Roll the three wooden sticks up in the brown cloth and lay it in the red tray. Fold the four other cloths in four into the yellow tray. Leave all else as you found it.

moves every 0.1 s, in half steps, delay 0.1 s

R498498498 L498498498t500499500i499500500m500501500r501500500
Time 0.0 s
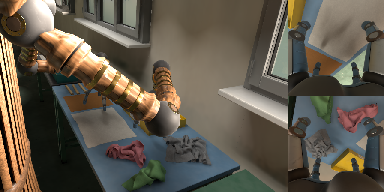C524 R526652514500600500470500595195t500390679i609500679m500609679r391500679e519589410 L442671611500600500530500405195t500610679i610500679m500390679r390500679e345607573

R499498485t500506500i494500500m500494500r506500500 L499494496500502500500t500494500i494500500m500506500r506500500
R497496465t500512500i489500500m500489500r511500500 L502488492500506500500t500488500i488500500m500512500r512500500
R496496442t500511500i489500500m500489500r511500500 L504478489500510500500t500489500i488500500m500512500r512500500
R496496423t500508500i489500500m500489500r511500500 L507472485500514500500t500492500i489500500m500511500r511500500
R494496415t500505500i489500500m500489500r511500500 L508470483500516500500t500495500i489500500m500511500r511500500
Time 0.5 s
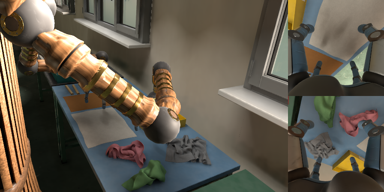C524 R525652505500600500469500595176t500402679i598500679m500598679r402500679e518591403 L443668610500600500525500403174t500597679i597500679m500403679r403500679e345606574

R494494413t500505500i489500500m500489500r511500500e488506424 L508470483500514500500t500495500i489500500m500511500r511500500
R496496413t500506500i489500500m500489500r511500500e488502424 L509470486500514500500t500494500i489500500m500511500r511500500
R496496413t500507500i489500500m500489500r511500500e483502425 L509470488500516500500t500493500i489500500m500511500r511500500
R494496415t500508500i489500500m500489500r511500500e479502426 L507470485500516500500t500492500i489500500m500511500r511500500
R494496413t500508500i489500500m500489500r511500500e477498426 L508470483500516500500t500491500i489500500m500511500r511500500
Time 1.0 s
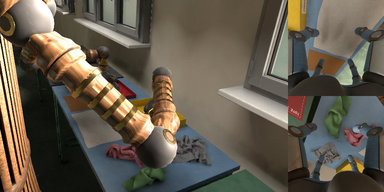C524 R524650481500600501470499595149t500412679i580500679m500581679r419500679e513593380 L445660606500600500510500400147t500588679i580500679m500420679r420500679e345603578

R496494413t500509500i489500500m500489500r511500500e492472421 L507470485500514500500t500491500i488500500m500512500r512500500
R496494413t500509500i489500500m500489500r511500500e499456418 L508468483500514500500t500491500i488500500m500512500r512500500
R496496413t500509500i488500500m500488500r512500500e488466422 L508470483500516500500t500491500i488500500m500512500r512500500
R496496413t500509500i488500500m500488500r512500500 L507470485500516500500t500491500i488500500m500512500r512500500
R496496413t500510500i488500500m500488500r512500500 L507470485500514500500t500489500i488500500m500512500r512500500
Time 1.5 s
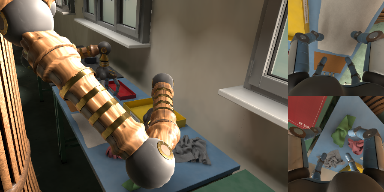C524 R523649457501600500470500595117t500427679i563500679m500564679r437500679e509587357 L448652602500600500495500400115t500573679i562500679m500438679r438500679e346600583

R494496413t500511500i487500500m500487500r513500500 L508470483500514500500t500488500i488500500m500512500r512500500
R495496419t500512500i487500500m500487500r513500500 L507472487500514500500t500488500i487500500m500513500r513500500
R495496429t500513500i487500500m500487500r513500500 L506476489500514500500t500487500i487500500m500513500r513500500e511486523
R498496444t500513500i487500500m500487500r513500500 L504480489500510500500t500487500i487500500m500513500r513500500e510488519
R499496459t500513499i494500499m500494499r506500499 L504486493500506500500t500487500i494500500m500506500r506500500e508492512
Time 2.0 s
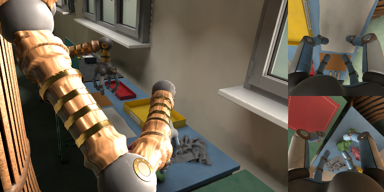C524 R522649436500600500470500595080t500445679i544500679m500544679r456500679e497583336 L450645599500600501481501402077t500554679i543500679m500457679r457500679e349597588

R497498477t500513499i494500499m500494499r506500499 L501492496498504500500t500487500i495500500m500505500r505500500e507496506
Rt500506499i498500499m500498499r502500499 Lt500497499i494500498m500506498r506500498
Rt500504498i488500496m500488496r512500496 L498498500t500491496i484500494m500516494r516500494
Rt500501500i499500500m500499500r501500500 Lt500496500i500500499m500500499r500500499
R498498498t500503501m500501501r499500501 Lt500493499i494500498m500506498r506500498
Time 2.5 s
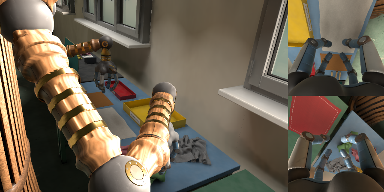C524 R522648432500600500470500595055t500459677i533500677m500533677r467500677e494581332 L451643598500600500479500402048t500538677i529500676m500471676r471500676e349596589

Rt500502501 Lt500502502i508500503m500492503r492500503
Rt500504501 Lt500499500i502500501m500498501r498500501
R497498495t500506498i490500497m500490497r510500497 L497498497t500501501i506500502m500494502r494500502
Rt500513495i480500492m500480492r520500492
Rt500499500i502500501m500502501r498500501
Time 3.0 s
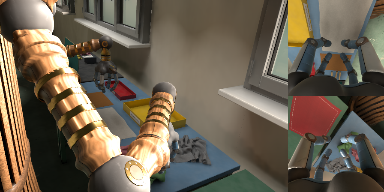C524 R522648431500600500470500595046t500465678i532500677m500531677r469500677e494581331 L451643598500600500479500402051t500536678i535500678m500465678r465500678e349596589

L498498498
hold
Rt500498501
hold
L497500495
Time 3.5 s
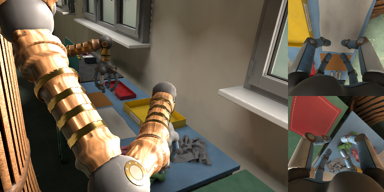C524 R522648431500600500470500595053t500463679i536500679m500536679r464500679e494581331 L451643598500600500479500402053t500537679i536500678m500464678r464500678e349596589

L495502493
L496506491498500500500
L496508489496498499500
L495510485496498499500
L494510482496498499500
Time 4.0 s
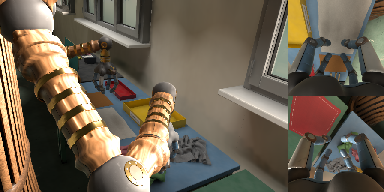C524 R522648431500600500470500595053t500463679i536500679m500536679r464500679e494581331 L450645596500600498480498402053t500537679i536500678m500464678r464500678e348597588

L494512480494498501500e501516484
L494514478492498500500e502520480
L495516476492498498500e499518477
L496516472492498498500e497518477
L494516470492498498500e499520475
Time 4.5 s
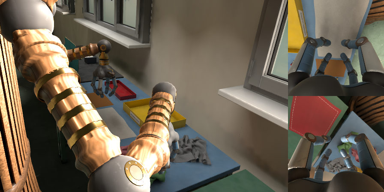C524 R522648431500600500470500595053t500463679i536500679m500536679r464500679e494581331 L449649589501600491481492402053t500537679i536500678m500464678r464500678e347601582

L495518468490498498500e500522471
L497518465490498498500e500524469
L500518461490496498500e503524468
L503518458488496497500e504524464
L505518458488496497500e504526462
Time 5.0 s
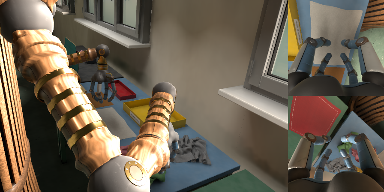C524 R522648431500600500470500595053t500463679i536500679m500536679r464500679e494581331 L449654580504598482484483403053t500537679i536500678m500464678r464500678e346607574

L505516456487498495500e506528460
L508514453487498495500e507528459
L512512452487496495500e511528457
L517512450487496493500e514528454
L519510449485496493500e516528452
